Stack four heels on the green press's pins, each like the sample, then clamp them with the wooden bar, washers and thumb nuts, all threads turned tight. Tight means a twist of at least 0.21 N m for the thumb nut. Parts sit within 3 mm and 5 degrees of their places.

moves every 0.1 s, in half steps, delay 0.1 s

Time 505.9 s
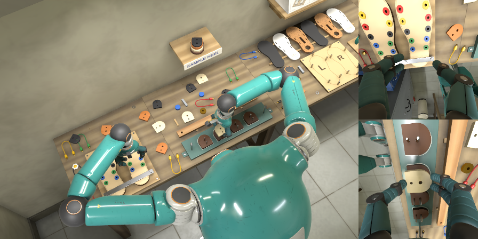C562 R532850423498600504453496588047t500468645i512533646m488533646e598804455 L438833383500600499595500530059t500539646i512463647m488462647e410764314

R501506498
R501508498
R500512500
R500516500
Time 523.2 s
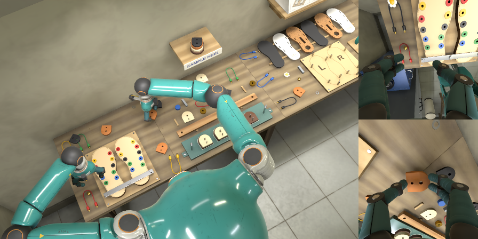C562 R459853447502600504517496598042t500469645i512528646m488529647e531797433 L399833362500600500595500530059t500539646i512463647m488462647e371764293

R617486463498470499500e622492524
R619486463498470499500e622486514
R619486463498472499500e621484504
R619484463497474501500
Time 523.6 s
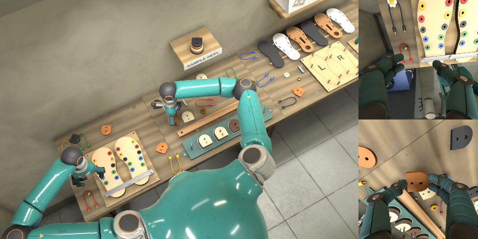C562 R485850438501600504495496600042t500469645i512528646m488529647e558794437 L399833362500600500595500530059t500539646i512463647m488462647e371764293

R619482463498472499500
R618478462498472499500
R618478462498472499500
R617480463498470499500
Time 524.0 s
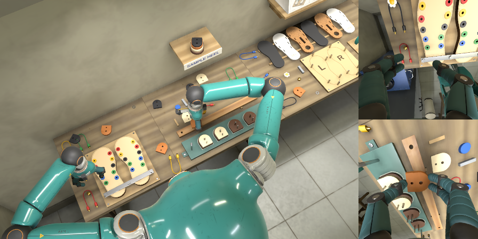C562 R511846430500600504474497597042t500469645i512528646m488529647e585788431 L399833362500600500595500530059t500539646i512463647m488462647e371764293

R614482464498470499500
R591490470498474499500
R560502481498478499500
R530510491499486497500
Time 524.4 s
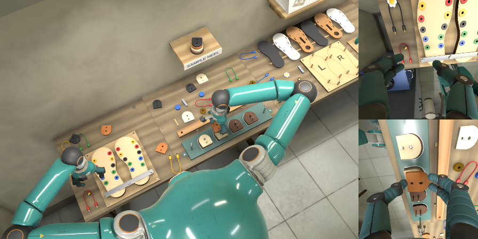C562 R530844423500600503456497590042t500469645i512528646m488529647e604777420 L399833362500600500595500530059t500539646i512463647m488462647e371764293

R511512498499494497500
R503508499498498499500
hold
hold
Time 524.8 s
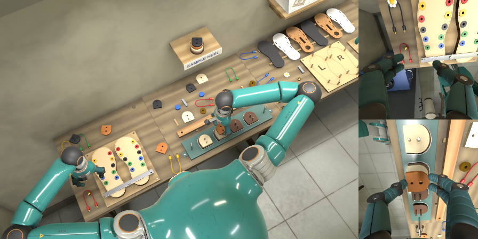C562 R532846423501600502453498588042t500469645i512528646m488529647e605777419 L399833362500600499595500530059t500539646i512463647m488462647e371764293

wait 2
R498508499499500502500
R499516497
R499518497
R500516500
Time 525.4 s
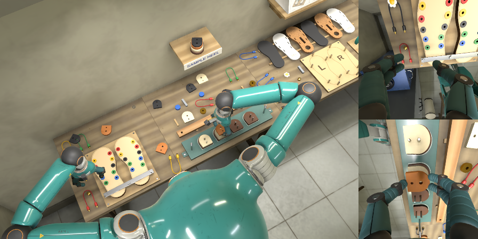C562 R532848422500600502453498588042t500469645i512528646m488529647e605779419 L399833362500600499595500530059t500539646i512463647m488462647e371764293

R500510500
R500506500
R500506500
R500508500
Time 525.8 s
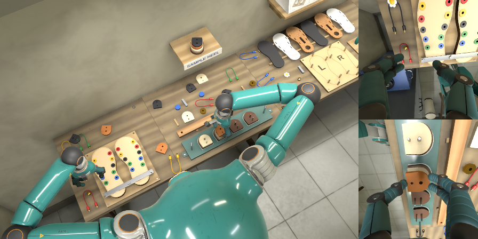C562 R532850422500600502453498588042t500469645i512528646m488529647e605780419 L399833362500600499595500530059t500539646i512463647m488462647e371764293

R500512500
R500514500
R500512500
R500510500t500507499i500494499m500493499
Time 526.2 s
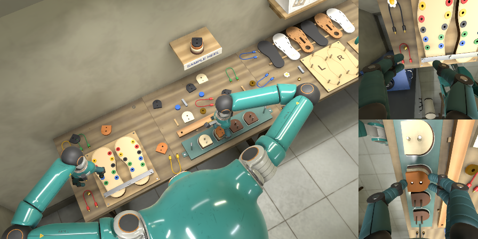C562 R532853422500600502453498588042t500469645i512528646m488529647e605781420 L399833362500600499595500530059t500539646i512463647m488462647e371764293

R500508500t500502500i500498500m500498500
R500506500t500499500i500501500m500501500
Rt500498500i500502500m500502500
Rt500497500i500504500m500504500
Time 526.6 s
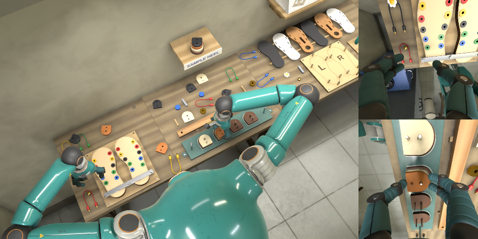C562 R532854422500600502453498588045t500467646i512529647m488530647e605782420 L399833362500600499595500530059t500539646i512463647m488462647e371764293

hold
Ri500503500m500503500
R500498500i500502500
R500486500
R498472503500504500500t500497500i500505500m500504500
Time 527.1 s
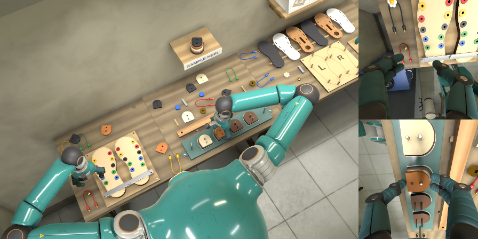C562 R532853422500600502453498588051t500465646i512533647m488533647e605781420 L399833362500600499595500530059t500539646i512463647m488462647e371764293

R490458512499524502500t500494500i500507500m500506500e493478503
R477452525499550502500e482484512
R459472538498568499500e464510529
R444496547498576499500
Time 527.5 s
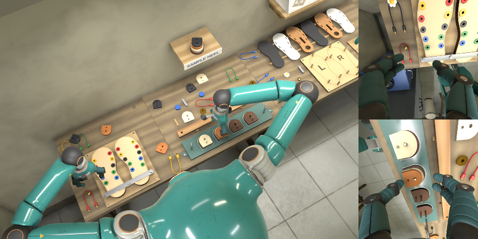C562 R527845428500600502484498599062t500460646i512539647m488538647e601779423 L399833362500600500595500530059t500539646i512463647m488462647e371764293

R437510550498578499500
R432508549500578500500
R429506544500578500500
R428504542501578498500
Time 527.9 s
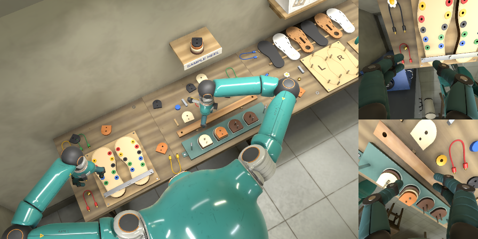C562 R512846438501600500542499591063t500459646i512539647m488539647e585788431 L399833362500600499595500530059t500539646i512463647m488462647e371765293

R427504539503578499500
R432506532502578501500
R445516522502568501500e445514512
R462526514501554498500
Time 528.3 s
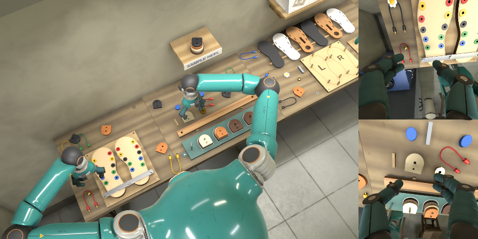C562 R498848445502600500584498554063t500459646i512539647m488539647e570792435 L399833362500600499595500530059t500539646i512463647m488462647e371764293

R480526506500534500500
R494520501502516501500
hold
R501502498
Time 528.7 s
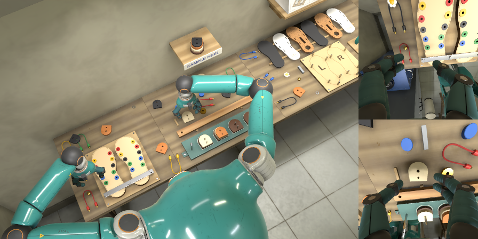C562 R495852446502600501592498540063t500459646i512539647m488539647e568795436 L399833362500600499595500530059t500539646i512463647m488462647e371764293

hold
hold
hold
R501510503
R501520506500498500500
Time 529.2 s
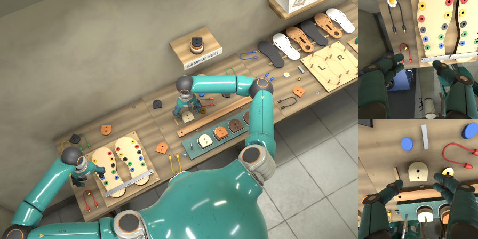C562 R495853446502600501592498540063t500459646i512539647m488539647e568795436 L399833362500600500595500530059t500539646i512463647m488462647e371764293

R500530504
R499534502
R500532500
R502526501
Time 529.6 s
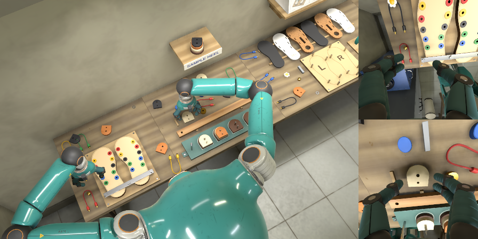C562 R495860447502600501591498541063t500459646i512539647m488539647e567798435 L399833362500600499595500530059t500539646i512463647m488462647e371764293

R500518500
R498510499t500504500i500496500m500496500
R500506500t500505500i500495500m500495500
Rt500505500i500495500m500495500
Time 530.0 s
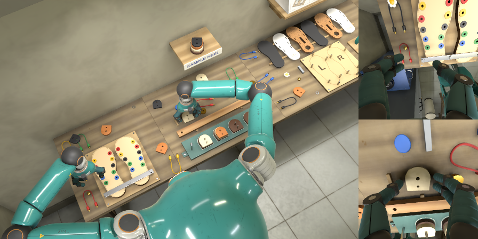C562 R495863447502600501591498541058t500462646i512537647m488537647e567800435 L399833362500600499595500530059t500539646i512463647m488462647e371764293

R500502500498498499500t500505500i500495500m500495500
Rt500505500i500495500m500495500
R500502500500500500500t500505500i500495500m500495500
Rt500505500i500495500m500495500
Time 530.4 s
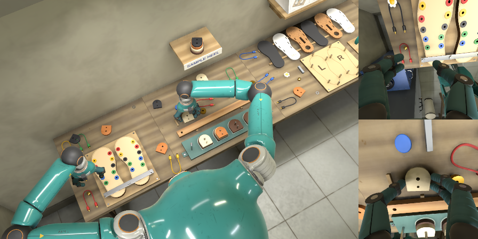C562 R495863447502600500591498542050t500465646i512532647m488532647e567800435 L399833362500600499595500530059t500539646i512463647m488462647e371764293

R502500501t500502500i500499500m500499500
R502494501t500506499i500497499m500496499
R506482499t500510497i500494498m500494498
R526460493500498500500t500512497i500492498m500492498
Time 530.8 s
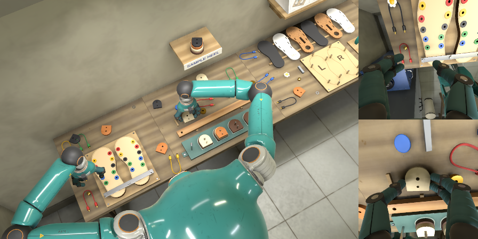C562 R496861447502600500591498541048t500466646i512532646m488531647e568799435 L399833362500600499595500530059t500539646i512463647m488462647e371764293

R556444484m500492498
R593448474500496500500i500492499e591450480
R619462467500494500500e614444464
R628470464500494500500e622440448
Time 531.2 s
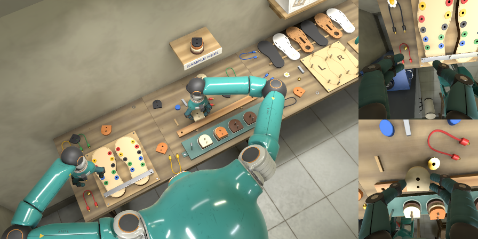C562 R514851442502600501590498544047t500467645i512532646m488531646e587789430 L399833362500600500595500530059t500539646i512463647m488462647e371764293

R626472463498494499500e619432434
R628472464498494499500e610418419
R623476465498494499500e596408407
R592496471498496499500
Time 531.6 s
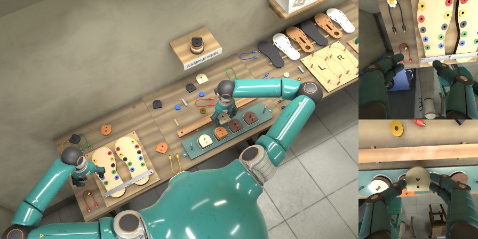C562 R542845433502600501588498548047t500467645i512532647m488531646e611772413 L399833362500600499595500530059t500539646i512463647m488462647e371764293

R559514483500496500500
R528524494498498499500
R509514501
R502508501
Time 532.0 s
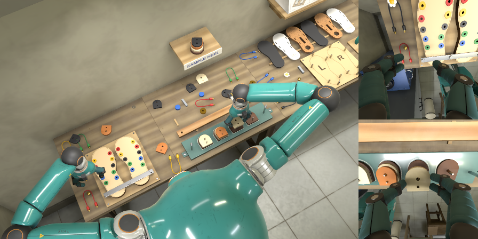C562 R549848431502600500587499549047t500467645i512532647m488531646e615767407 L399833362500600499595500530059t500539646i512463647m488462647e371764293

hold
hold
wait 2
R500504500502500501500
R500508500503500502500
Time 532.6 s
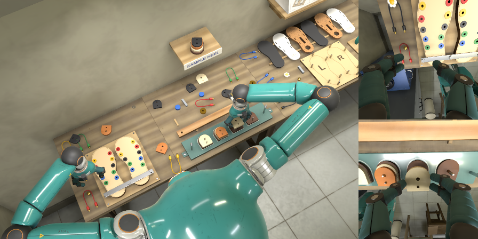C562 R550849431502600500587498549047t500467645i512532647m488531646e615767407 L399833362500600499595500530059t500539646i512463647m488462647e371764293

R501510498
R500506500502500501500
R500506500
R500508500
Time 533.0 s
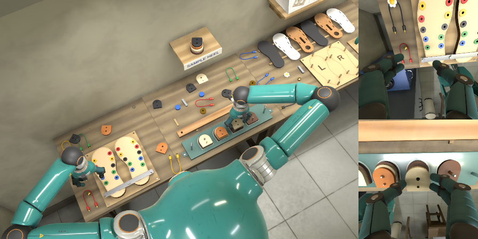C562 R550851431501600502587498549047t500467645i512532647m488531646e615767407 L399833362500600499595500530059t500539646i512463647m488462647e371764293

R500512500
R500516500
R500520500
R501522498
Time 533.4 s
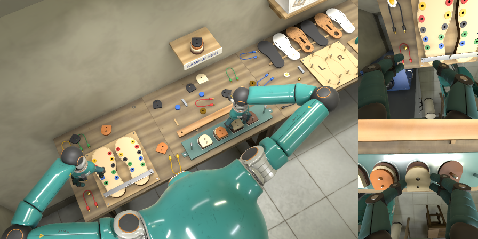C562 R550854431501600502587498549047t500467645i512532647m488531646e615769408 L399833362500600499595500530059t500539646i512463647m488462647e371764293

R501516498
R501510498t500508499i500493499m500494499
R501508498t500503500i500498500m500498500
Rt500499500i500501500m500501500
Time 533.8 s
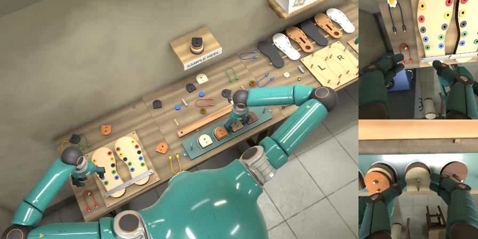C562 R550857431501600502587498549047t500467645i512532647m488531646e615770408 L399833362500600499595500530059t500539646i512463647m488462647e371764293

R500502500t500498500i500502500m500502500
Rt500497500i500504500m500503500
R500502500t500497500m500503500
Rm500503500
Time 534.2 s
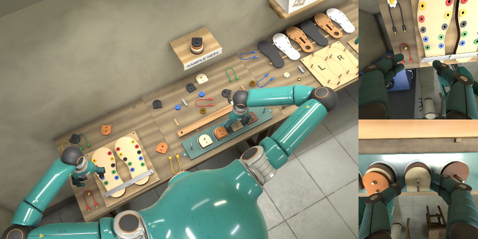C562 R550857431501600502587498549053t500464646i512534647m488533647e615770408 L399833362500600499595500530059t500539646i512463647m488462647e371764293

R500498500t500499500m500503500
R500486500
R496470500i500501500
R474446495501490498500t500499500m500501500
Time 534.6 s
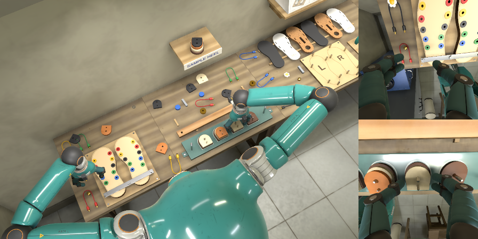C562 R549854431501600502587498549056t500463646i512536647m488536647e615769408 L399833362500600499595500530059t500539646i512463647m488462647e371764293

R449430491501482498500
R412446481500476500500
R383474475497472501500e421568585
R369492470498472499500e389576595
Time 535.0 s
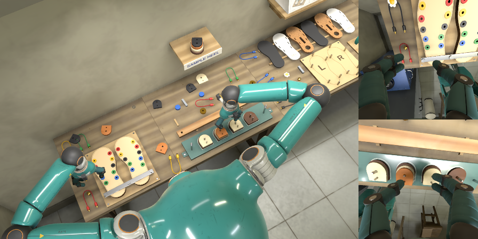C562 R532843427501600502577498564057t500462646i512536647m488536647e605777419 L399833362500600499595500530059t500539646i512463647m488462647e371764293

R367496466500472500500
R368500465500474500500
R369504463499474502500
R370506461499474502500
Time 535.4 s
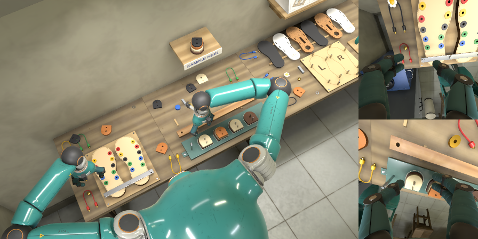C562 R503843420501600502562498578057t500462646i512537647m488536647e575790434 L399833362500600499595500530059t500539646i512463647m488462647e371764293

R370508461499474502500
R371512460500472500500
R378520460500472500500
R402530468499474502500
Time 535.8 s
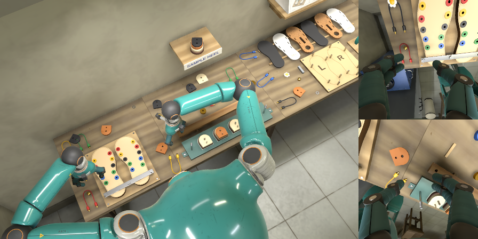C562 R475846412502600502545497589057t500462646i512537647m488536647e544796436 L399833362500600499595500530059t500539646i512463647m488462647e371764293

R431534477499478502500
R465530487499486502500
R489520495501494503500
R498510499
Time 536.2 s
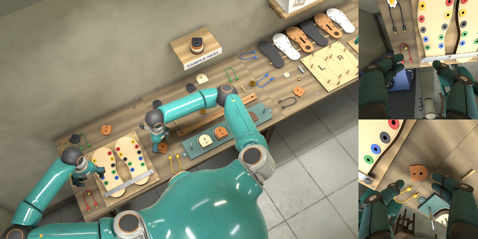C562 R465852408501600502534498594057t500462646i512537647m488536647e534800433 L399833362500600499595500530059t500539646i512463647m488462647e371764293

hold
R500500500500500500500
Re501492503
hold
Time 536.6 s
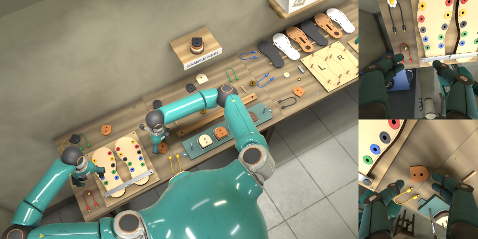C562 R465853408501600502534498594057t500462646i512537647m488536647e534800433 L399833362500600499595500530059t500539646i512463647m488462647e371764293

hold
hold
hold
R501510503
R501520506
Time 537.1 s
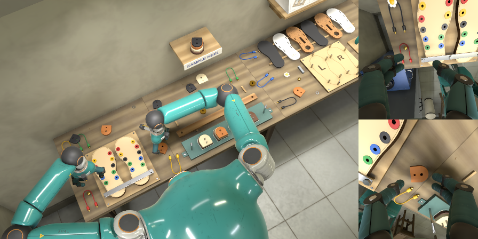C562 R465853408501600502534498594057t500462646i512537647m488536647e535800434 L399833362500600500595500530059t500539646i512463647m488462647e371764293

R501530506
R500534504
R499532502
R500526500500498500500
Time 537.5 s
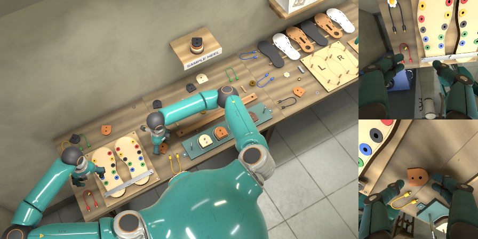C562 R465859410501600502534498594057t500462646i512537647m488536647e535803433 L399833362500600499595500530059t500539646i512463647m488462647e371764293

R501520498
R500512500500500500500t500504500i500496500m500496500
R499506502t500505500i500495500m500495500
R500504500t500505500i500495500m500495500
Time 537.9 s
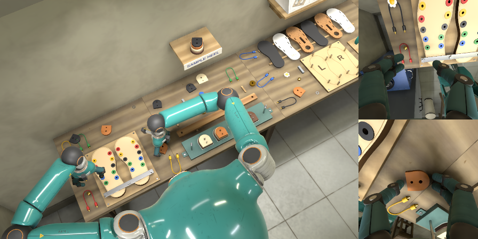C562 R466863410501600502534498594055t500463646i512535647m488535647e535805432 L399833362500600499595500530059t500539646i512463647m488462647e371764293

Rt500505500i500495500m500495500
Rt500505500i500495500m500495500
Rt500505500i500495500m500495500
Rt500501500i500495500m500495500
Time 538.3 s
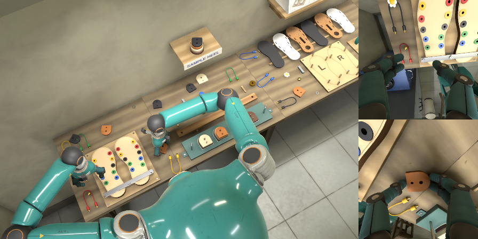C562 R466863410501600502534498594044t500468646i512529647m488529647e535805432 L399833362500600499595500530059t500539646i512463647m488462647e371764293

Rt500504499i500498499m500498499
R500494500t500508498i500496499m500496499
R500480500t500512497i500494498m500494498
R504448500500498500500i500493498
R515422503500494500500i500492498m500492498
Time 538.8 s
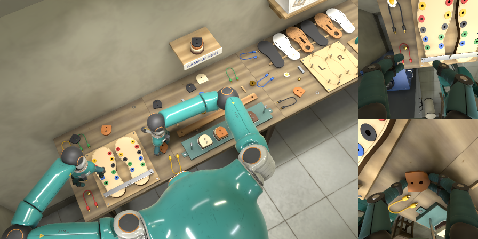C562 R466858410501600502533498594042t500469645i512529646m488529646e536802433 L399833362500600499595500530059t500539646i512463647m488462647e371764293

R546414506500480500500
R577418507500464500500
R600436507500454500500e593452518
R611456509500450500500e609460508
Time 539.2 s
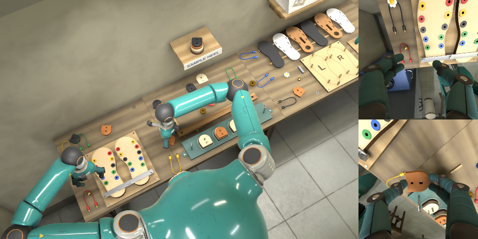C562 R481841411500600502510498599042t500469645i512529646m488529646e549792437 L399833362500600500595500530059t500539646i512463647m488462647e371764293

R615474510500448500500e621470497
R616488508500448500500
R610514507501448498500
R596538507501450498500
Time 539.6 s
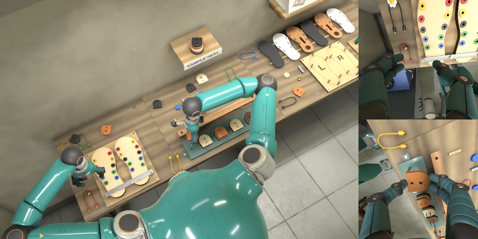C562 R506838412499600502472498596042t500469645i512529646m488529646e577787434 L399833362500600500595500530059t500539646i512463647m488462647e371764293

R562550504499464497500
R528548501498480499500
R506534502500490500500
R500518500
